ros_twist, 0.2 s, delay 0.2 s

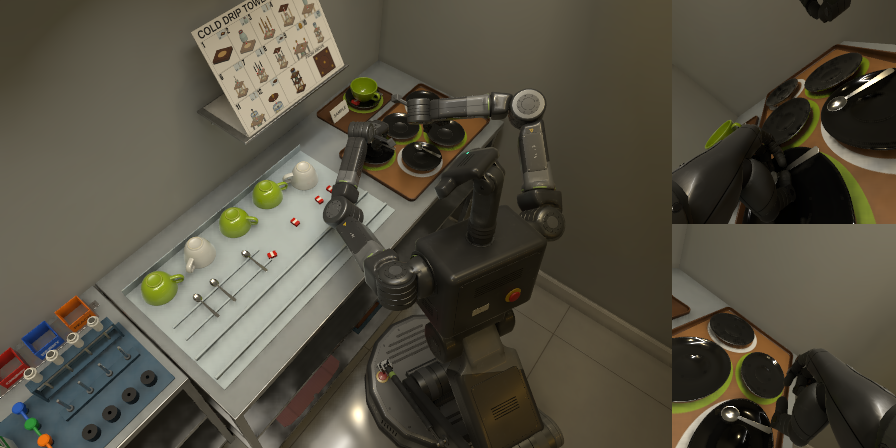R 595 -220 137, 8 -20 -98, 39 -90 21, 7, tips 17 31 106, 18 63 108, 6 43 74, -10 40 66, -21 39 60. L 696 -82 17, 11 -18 -98, -58 79 -21, 0, tips 17 -34 106, 19 -55 108, 7 -43 68, -10 -41 61, -22 -40 55. Base. Camera -379 602 1284, 53 -25 -81, -42 -91 0

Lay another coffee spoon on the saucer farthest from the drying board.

right_twist: {linear: {x: 0.000, y: 0.000, z: 0.000}, angular: {x: 0.00, y: 0.00, z: 0.00}}
right_gripper: {position: 0.007}
right_thumb: {thumb_x: 0.000, thumb_y: 0.000, thumb_z: 0.000}
right_index: {index_x: 0.000, index_y: 0.000, index_z: 0.000}
right_middle: {middle_x: 0.000, middle_y: 0.000, middle_z: 0.000}
right_ring: {ring_x: 0.000, ring_y: 0.000, ring_z: 0.000}
right_little: {little_x: 0.000, little_y: 0.000, little_z: 0.000}
left_twist: {linear: {x: 0.000, y: 0.000, z: 0.000}, angular: {x: 0.00, y: 0.00, z: 0.00}}
left_gripper: {position: 0.007}
left_thumb: {thumb_x: 0.000, thumb_y: 0.011, thumb_z: 0.000}
left_index: {index_x: 0.000, index_y: -0.011, index_z: 0.000}
left_middle: {middle_x: 0.000, middle_y: 0.000, middle_z: 0.008}
left_ring: {ring_x: 0.000, ring_y: 0.000, ring_z: 0.000}
left_little: {little_x: 0.000, little_y: 0.000, little_z: 0.000}
cmd_vel: {linear: {x: 0.000, y: 0.000}, angular: {z: 0.00}}
